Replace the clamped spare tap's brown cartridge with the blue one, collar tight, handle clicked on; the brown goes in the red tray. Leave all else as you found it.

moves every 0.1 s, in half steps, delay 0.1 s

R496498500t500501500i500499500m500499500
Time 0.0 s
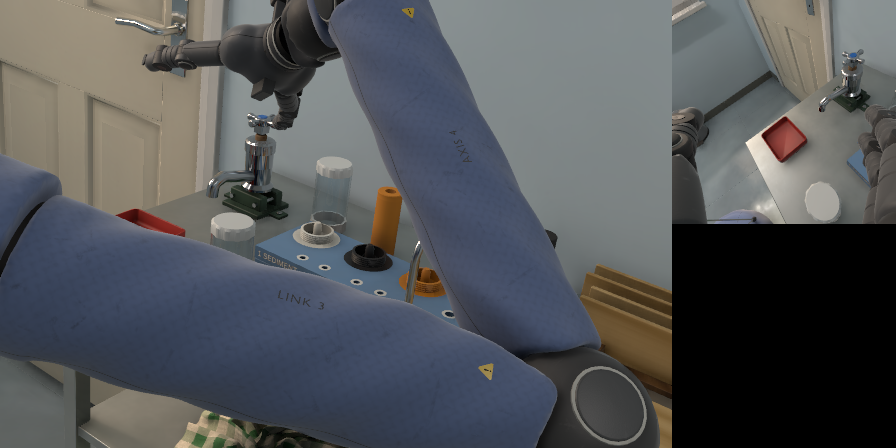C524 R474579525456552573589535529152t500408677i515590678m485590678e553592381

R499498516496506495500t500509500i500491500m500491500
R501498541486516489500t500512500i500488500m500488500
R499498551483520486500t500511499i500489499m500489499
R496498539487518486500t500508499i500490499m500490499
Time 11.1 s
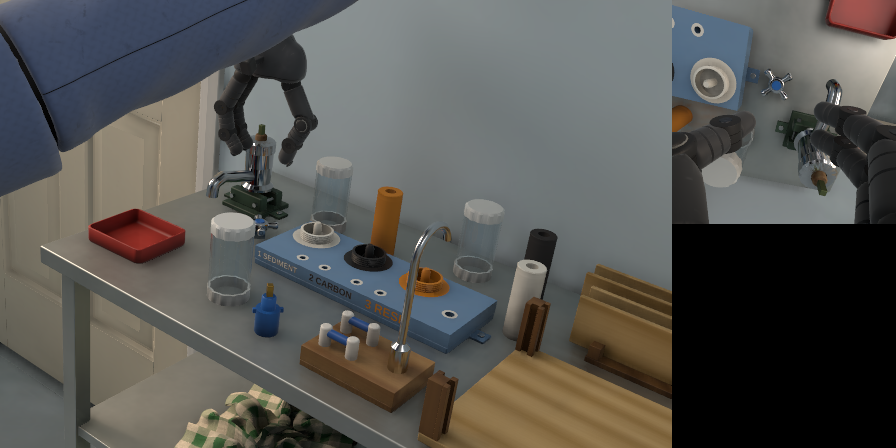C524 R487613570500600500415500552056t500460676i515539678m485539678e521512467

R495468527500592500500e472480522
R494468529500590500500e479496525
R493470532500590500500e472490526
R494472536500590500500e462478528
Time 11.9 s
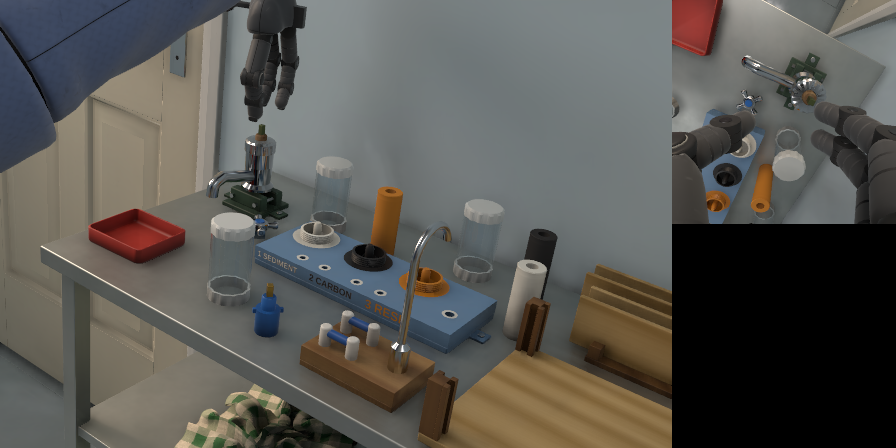C524 R486600585499600499535501593056t500460676i515539678m485539678e506501478

R494532529502542499500e471502527
R498560510502520499500e506534517
R501576502e520550515
R497572499e519546513
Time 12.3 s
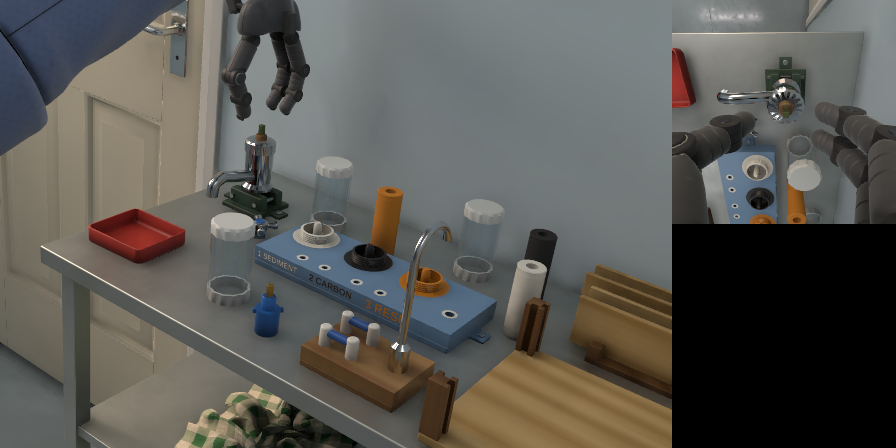C524 R485606592500600500567500574056t500460676i515539678m485539678e498500484

R497552497e513536509
R496526500e508524507
R497508497e503514505
hold
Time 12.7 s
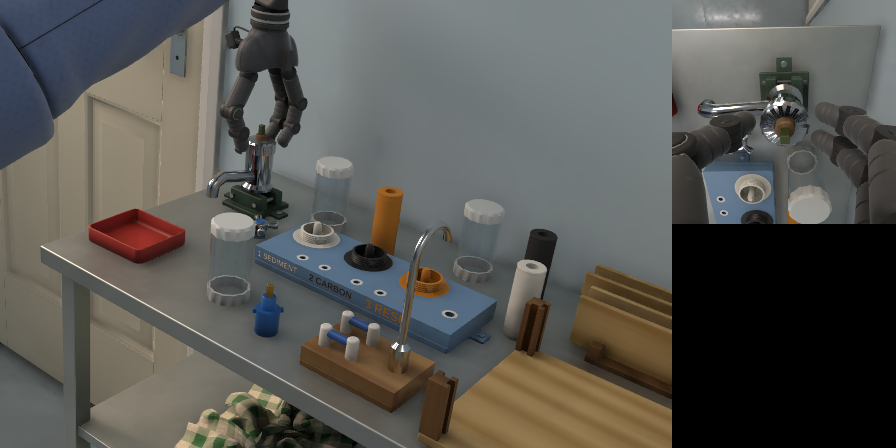C524 R485619593500600500567500574056t500460676i515539678m485539678e501507486

R497498499
hold
Rt500504500i500495499m500495500
R497498499
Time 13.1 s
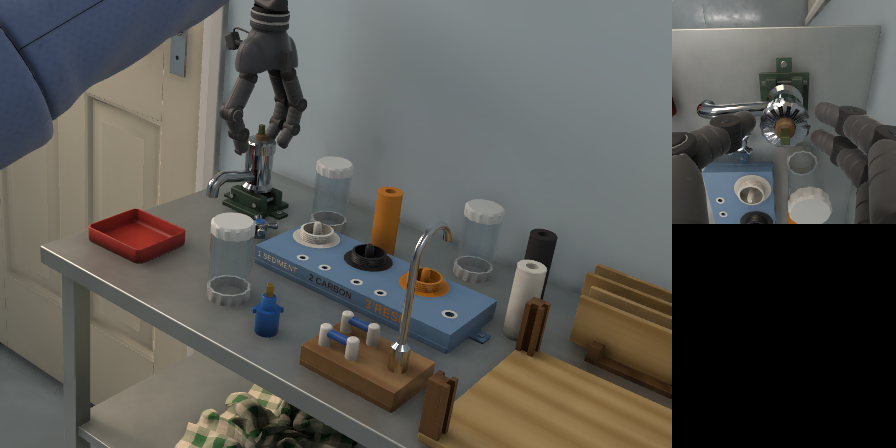C524 R485619592500600500567500574056t500460676i515539678m485539678e501507486

Rt500504500i500495500
Rt500504500i500496500m500495500
Rt500504500i500496500
Rt500504500i500496500m500496500
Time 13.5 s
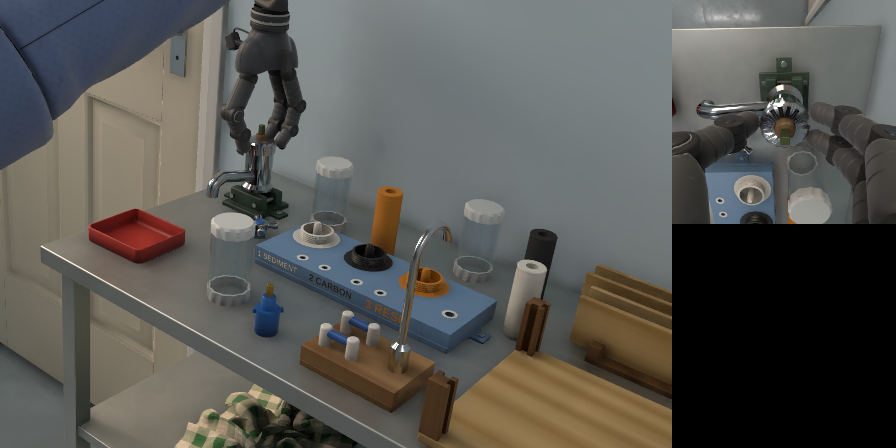C524 R485619592500600500567500574046t500465676i515533678m485534678e501507486

Rt500499500i500496500m500501500
Rt500506499m500496499
Rt500520494i500486496m500485496
Rt500533487i500477492m500475492
R497498499500496500500t500535484i500473490m500472490
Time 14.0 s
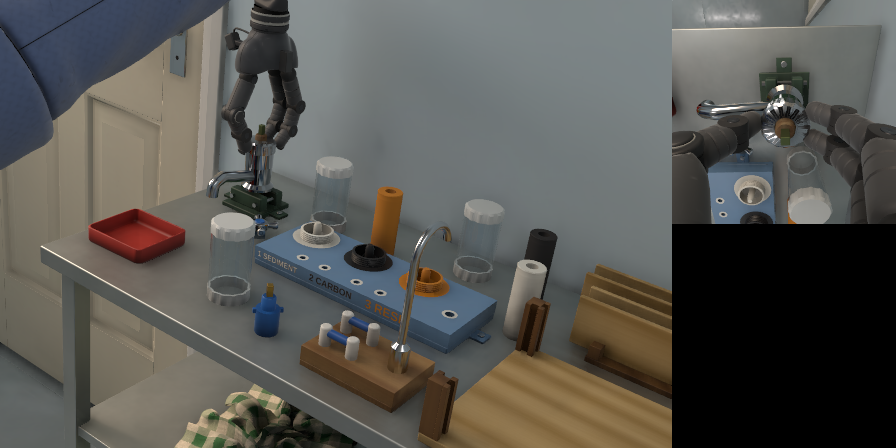C524 R485619592500600500567500574040t500468676i515530678m485531678e501507486

R497496499500486500500t500535484i500473490m500471490
R497496499500472500500t500535485
R497496499500456500500
R498496501500436500500e479482507
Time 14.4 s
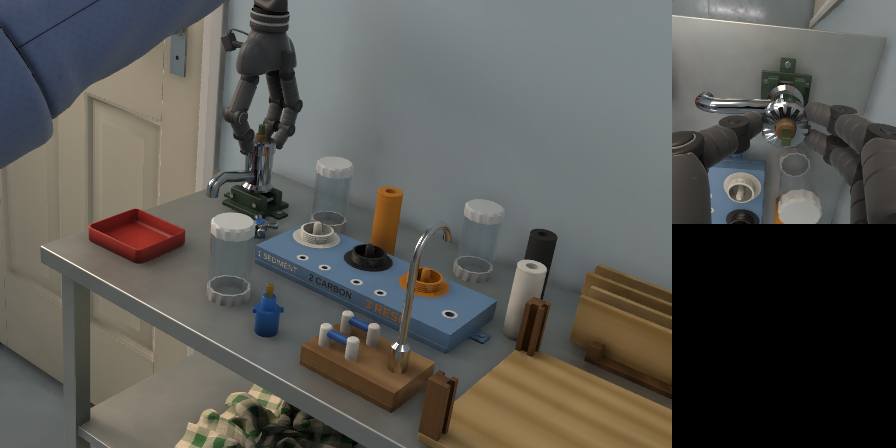C524 R485619592500600500555500584039t500469676i515529677m485531677e501506485

R500496500500414500500
R498496501500402500500e470470507
R498496501500396500500
R499496503499396498500
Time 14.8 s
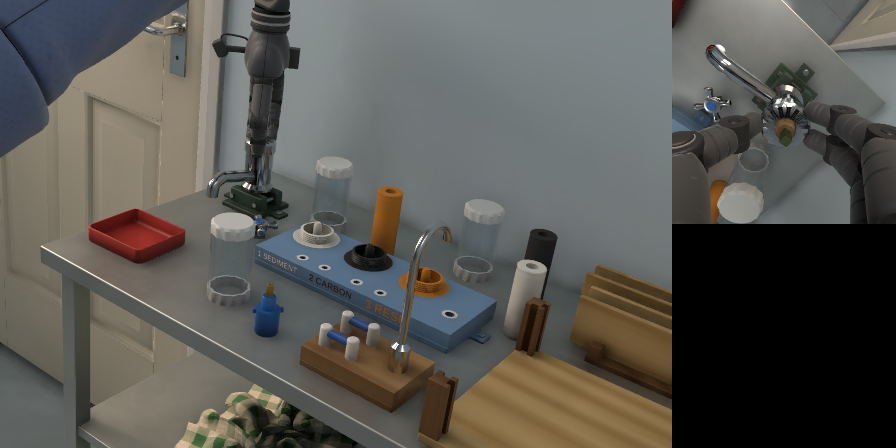C524 R485619592499600500492500600038t500469676i515529677m485531677e497500485

R499496503499394498500e460468509
R497496503500392500500
R498496505500392500500e456468509
R498496505502390499500
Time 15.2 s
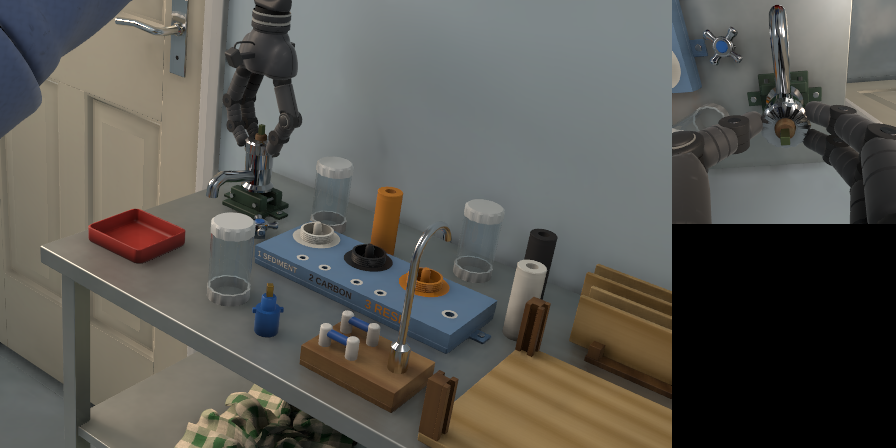C524 R486619592499600499423500564038t500469676i515529677m485530677e490492486

R495496504502388499500e450470510
R496496506502388499500
R494496507501394497500e464486512
R494496505502400499500e484498509
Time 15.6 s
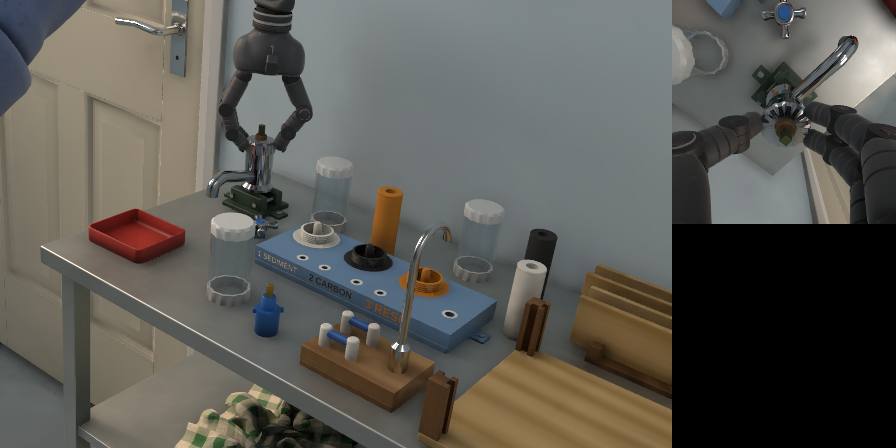C524 R486619592500600499401500485038t500469676i515529677m485530677e480484487

R494496505502402499500e496504506
R494496505502404499500e499508507
R491496504502406499500e499508507
R491496504502406499500e501508506
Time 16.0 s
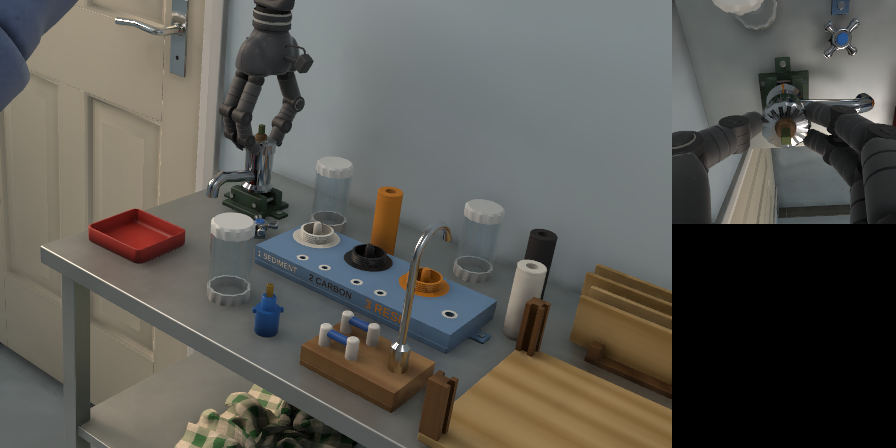C524 R486619592500600499436499423038t500469676i515529677m485530677e477483487

R491496504502404499500e501508506
R491496504502404499500e501508506
R490496502502406499500e503508505
R490496502502406499500e504508505
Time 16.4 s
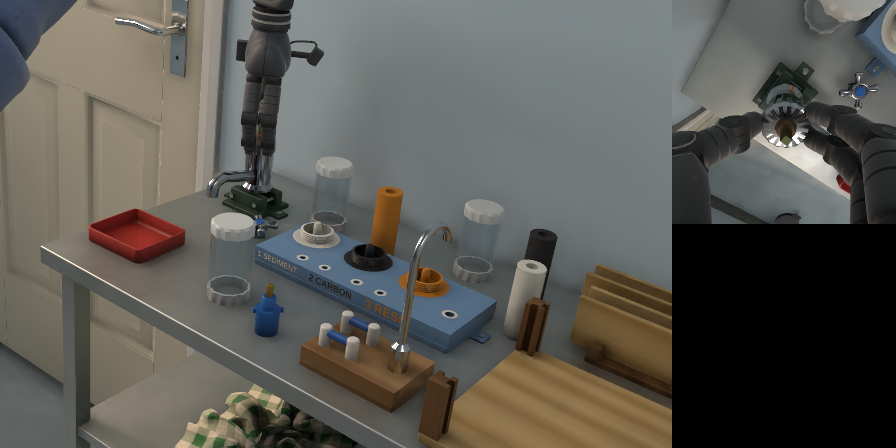C524 R486619593500600500503500400038t500469676i515529677m485531677e477483487

R492496502500404500500e504508505
R492496502501404502500e504508505
R492496502503406501500e505506502
R491496500502404499500e505508502
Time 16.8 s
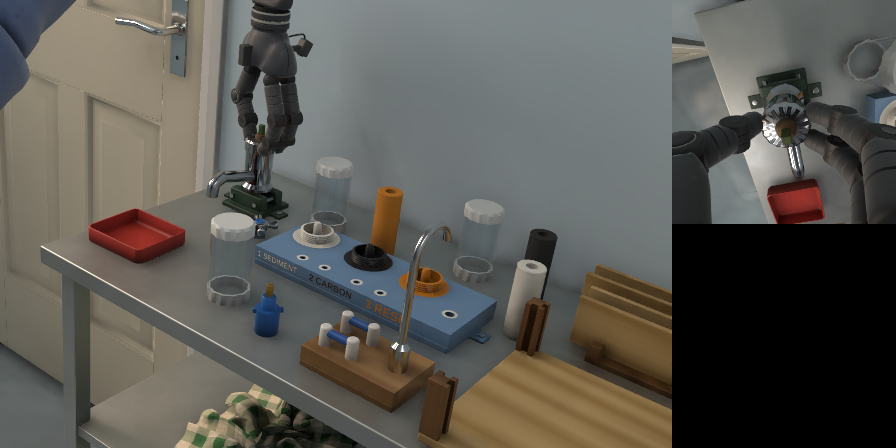C524 R485618593500600500568500427038t500469676i515529677m485531678e477483487

R493496499500404500500e504510505
R494496501501406502500e506508504
R494496501501414502500e506508504
R494496501500448500500
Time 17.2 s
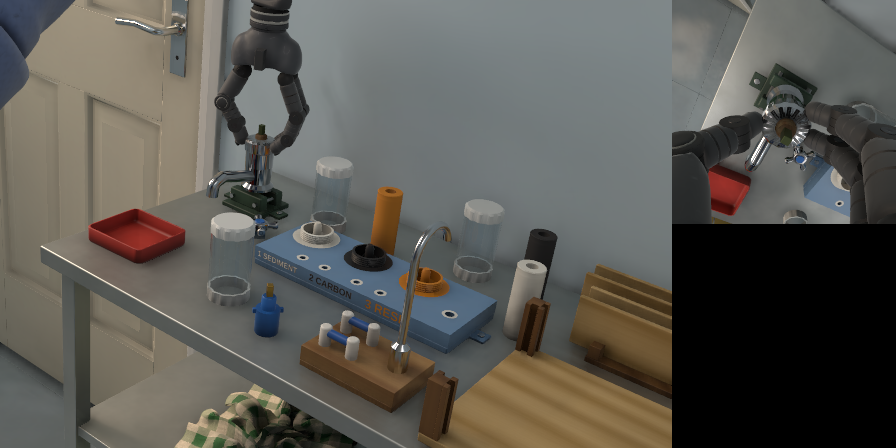C524 R485618592500600500599500489038t500469676i515529677m485531678e477482487

hold
hold
Rt500533486i500474491m500472490
R496496500501504502500t500516495i500487497m500486497e516516501
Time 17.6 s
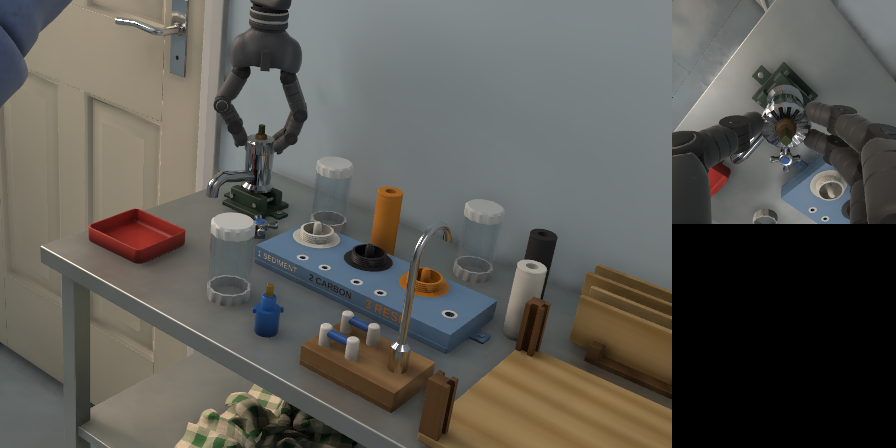C524 R485618592501600500600499504038t500469676i515529677m485531678e476482487

Rt500499500i500500501m500500501e522520501
R496496500501508502500t500498500i500501500m500501500
R494498501500518500500t500498500i500502500m500502500e522522505
R496498500500554500500t500497500i500503499m500503499
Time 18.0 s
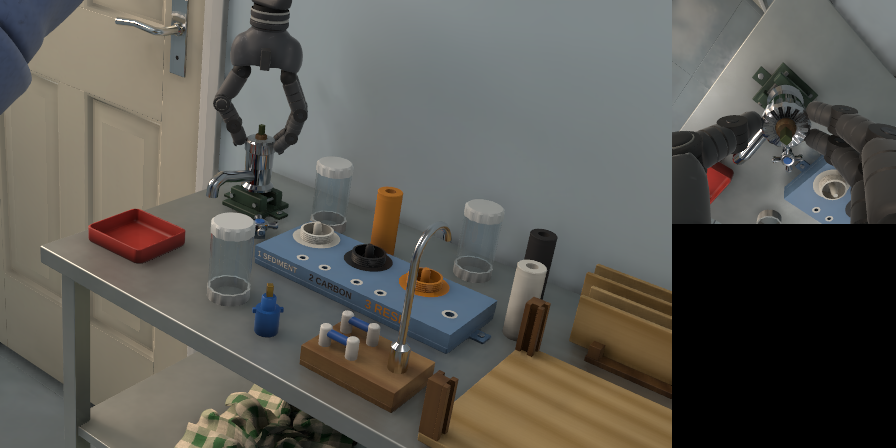C524 R485618593500600500600500499043t500467676i515531678m485534678e479483486

R498498501500592500500t500496500i500505499m500503499
R500498500500608500500t500496501i500505500m500503500
R498498501500612500500i500505500m500502500
R497498499500610500500t500498500i500502500
